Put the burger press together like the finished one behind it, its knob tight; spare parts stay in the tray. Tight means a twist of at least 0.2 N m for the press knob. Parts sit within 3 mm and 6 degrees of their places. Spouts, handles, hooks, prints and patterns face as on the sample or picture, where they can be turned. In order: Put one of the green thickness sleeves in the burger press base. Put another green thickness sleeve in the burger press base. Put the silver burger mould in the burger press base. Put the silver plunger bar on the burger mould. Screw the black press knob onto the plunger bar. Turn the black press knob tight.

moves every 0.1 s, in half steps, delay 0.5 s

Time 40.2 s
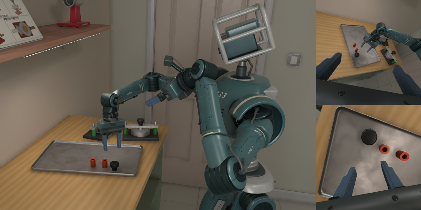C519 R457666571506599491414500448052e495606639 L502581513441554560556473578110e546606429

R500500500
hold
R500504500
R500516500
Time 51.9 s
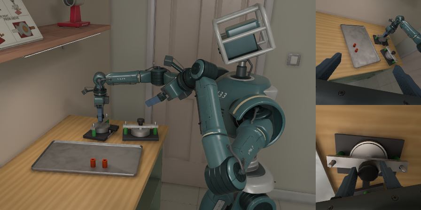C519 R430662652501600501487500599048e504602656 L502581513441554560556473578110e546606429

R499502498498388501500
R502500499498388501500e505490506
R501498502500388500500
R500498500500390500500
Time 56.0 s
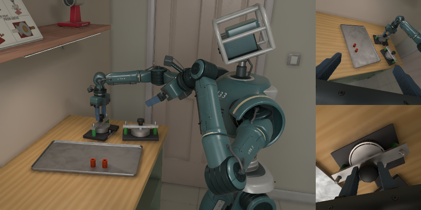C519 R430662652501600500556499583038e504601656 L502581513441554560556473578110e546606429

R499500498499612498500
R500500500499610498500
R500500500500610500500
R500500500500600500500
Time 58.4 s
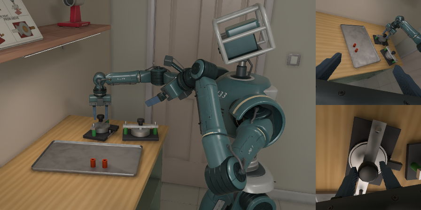C519 R430662652502600500596499528047e504601655 L502581513441554560556473578110e546606429

R500500500500390500500
R500500500500388500500
R500500500500388500500
R500500500500390500500
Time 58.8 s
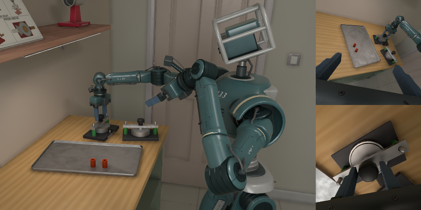C519 R430662652501600500546500589047e504602656 L502581513441554560556473578110e546606429

R498500501500388500500
R498500501500388500500
R500500500498390501500
R500500500498390501500
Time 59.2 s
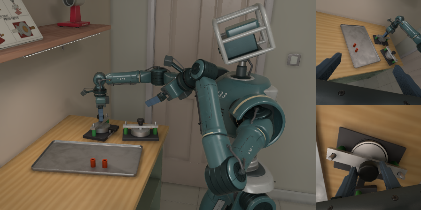C519 R430662652501600501466500594047e504602656 L502581513441554560556473578110e546606429

R500500500500388500500
R500500500502388499500
R502500499500390500500
R500500500499390498500
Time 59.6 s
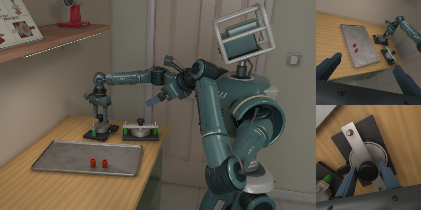C519 R430662652501600501408500540047e504602656 L502581513441554560556473578110e546606429

R500500500500392500500
R499500498500410500500e496492498
R500500500500436500500
R500500500500466500500
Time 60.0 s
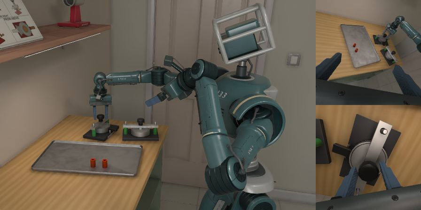C519 R430662652500600501408500461047e505602656 L502581513441554560556473578110e546606429

R500500500500488500500
hold
hold
R500500500500500500489
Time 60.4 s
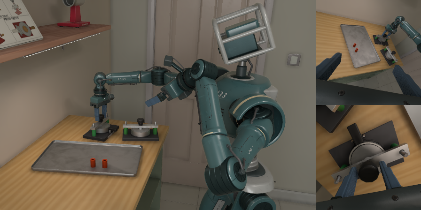C519 R430662652500600500459500409047e505602656 L502581513441554560556473578110e546606429

hold
hold
hold
R500500500500504500500
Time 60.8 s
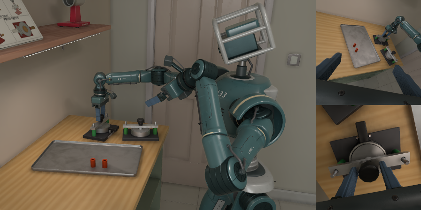C519 R430662652500600500474500403047e505601656 L502581513441554560556473578110e546606429

R500500500500524500500
R500500500500548500500
R500500500500576500500
R500500500500598500500
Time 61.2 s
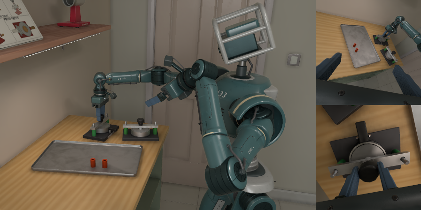C519 R430662652500600500474500403038e505601656 L502581513441554560556473578110e546606429

R500500500500608500500
R500500500500610500500
R500500500500612500500
R500500500500612500500
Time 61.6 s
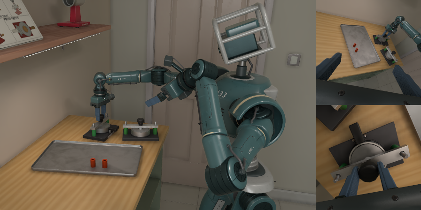C519 R430662652500600500452500412038e505601656 L502581513441554560556473578110e546606429

R500500500500612500500
R500500500500612500500
R500500500500612500500
R501500502500612500500
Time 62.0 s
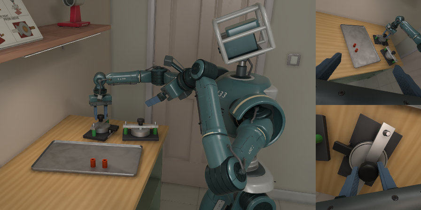C519 R430662652500600500404500472038e505601656 L502581513441554560556473578110e546606429

R500500500500610500500
R502500499500610500500
R502500499500612500500
R500500500500612500500e500492500
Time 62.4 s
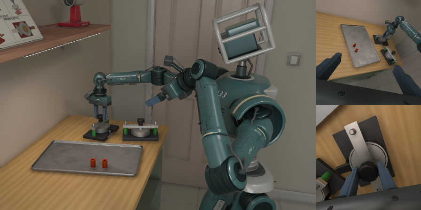C519 R430662652501600500414500552038e505602656 L502581513441554560556473578110e546606429

R500500500499610498500
R500500500499610498500
R502500499500612500500
R502500499500612500500
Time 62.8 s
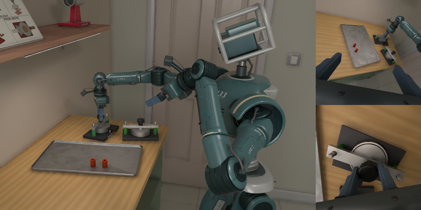C519 R430662652501600500478500598038e505602656 L502581513441554560556473578110e546606429

R500500500500612500500
R500500500500610500500
R500500500500610500500
R500500500500612500500
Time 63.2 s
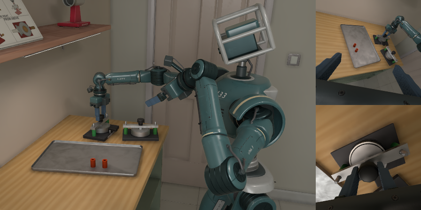C519 R430662652501600500565499576038e504601656 L502581513441554560556473578110e546606429

R500500500499612498500
R500500500500612500500
R500500500500612500500
R500500500500608500500
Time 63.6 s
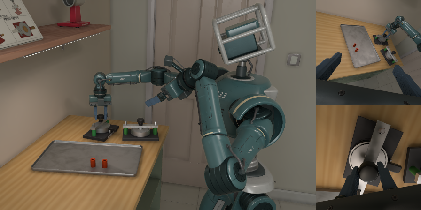C519 R430662652501600500599499516038e505601656 L502581513441554560556473578110e546606429

R500500500500588500500
R500500500500564500500
R500500500500536500500
hold
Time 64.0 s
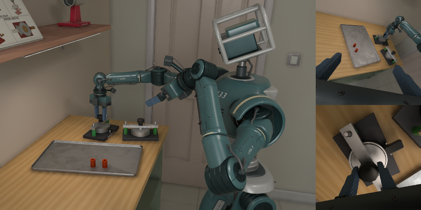C519 R430663652500600499572499431038e505602656 L502581513441554560556473578110e546606429

hold
hold
R500500500500476500509
R500500500500450500500
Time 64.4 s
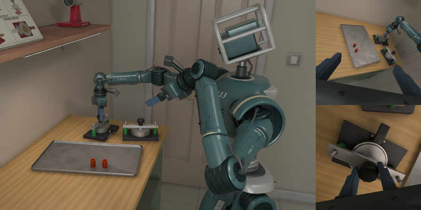C519 R430663652500600500533500405038e505602656 L502581513441554560556473578110e546606429

R500500500500422500500
R500500500500402500500
R500500500500392500500
R502500499500388500500
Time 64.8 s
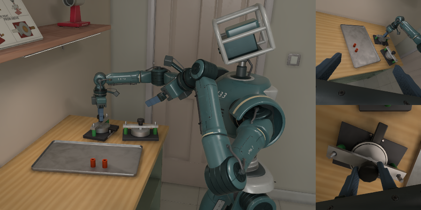C519 R430663652500600500536500407042e505602656 L502581513441554560556473578110e546606429

R502500499500388500500
R500500500500390500500e499490498
R498500501500388500500
R500500500500388500500
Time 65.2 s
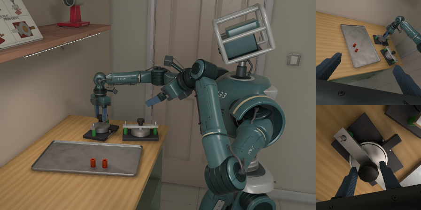C519 R430663652501600499580499440047e505602656 L502581513441554560556473578110e546606429

R500500500500390500500
R501500502500390500500
R500500500500388500500
R500500500500388500500
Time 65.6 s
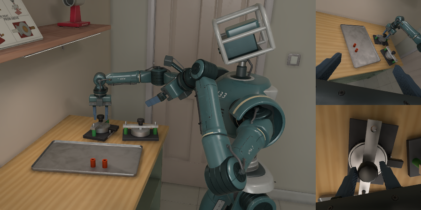C519 R430663652501600499598499518047e505602656 L502581513441554560556473578110e546606429

R500500500500390500500
R500500500500388500500
R500500500500388500500
R500500500498388501500
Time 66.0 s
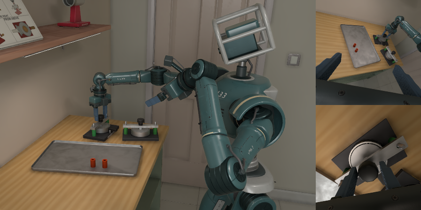C519 R430663652502600500555499584047e504601655 L502581513441554560556473578110e546606429

R500500500498388501500
R500500500500390500500
R500500500500390500500
R500500500500388500500
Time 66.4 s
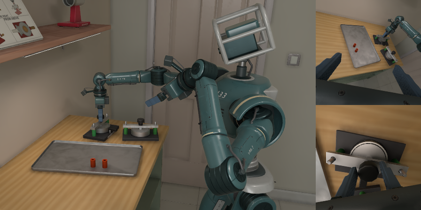C519 R430663652501600501476500597047e504601655 L502581513441554560556473578110e546606429

R498500501500388500500
R498500501500390500500
R500500500500390500500
R500500500500388500500
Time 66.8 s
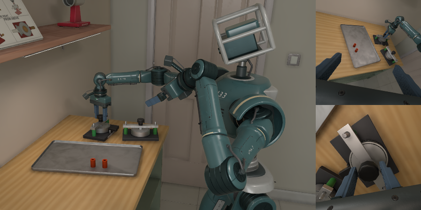C519 R430663652501600501413500550047e505602656 L502581513441554560556473578110e546606429

R500500500500388500500
R500500500500392500500
R500500500500412500500
R500500500500436500500
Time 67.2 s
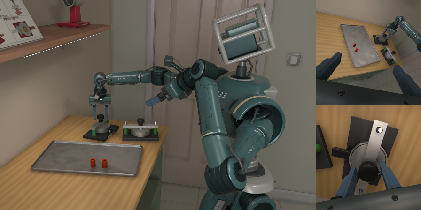C519 R430662652500600500408500461047e505602656 L502581513441554560556473578110e546606429

R500500500500466500500
R502500499500488500500
hold
R500500500
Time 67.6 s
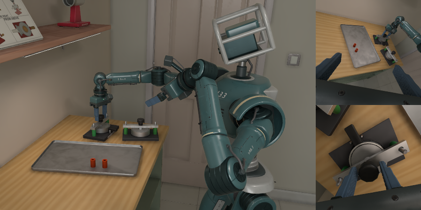C519 R430662652500600500454500411047e505602656 L502581513441554560556473578110e546606429

R498500501500500500489
hold
hold
hold
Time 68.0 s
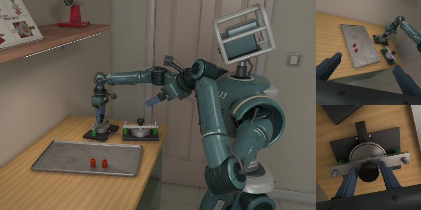C519 R430662652500600500474500403047e505602656 L502581513441554560556473578110e546606429

R500500500500504500500
R500500500500520500500
R500500500500542500500
R500500500500568500500
R500500500500586500500e497494500
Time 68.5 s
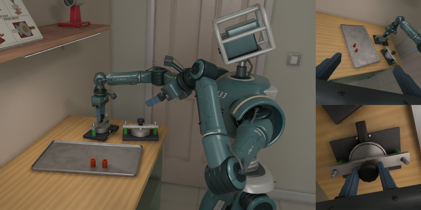C519 R430663652500600500474500403038e505602656 L502581513441554560556473578110e546606429

R500500500500594500500
R500500500500596500500
R500500500500598500500
R500500500500598500500
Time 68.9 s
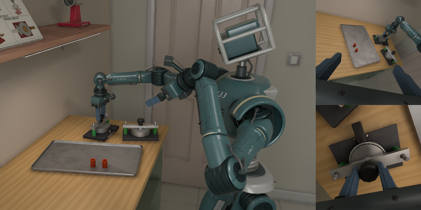C519 R430663652500600500460500408038e505602656 L502581513441554560556473578110e546606429

R500500500500596500500
R502500499500596500500
R502500499500598500500
R500500500499598498500
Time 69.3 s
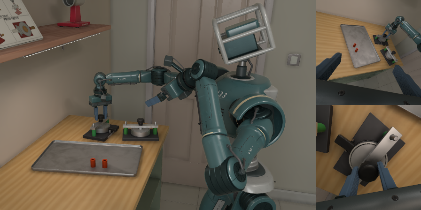C519 R430663652500600500412500452038e505602656 L502581513441554560556473578110e546606429

R500500500499598498500
R500500500500598500500
R500500500500596500500
R500500500500596500500
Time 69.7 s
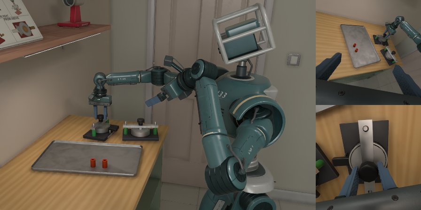C519 R430663652500600501402500522038e505602656 L502581513441554560556473578110e546606429

R502500499500598500500
R502500499500598500500e498492501
R500500500500596500500
R500500500500596500500
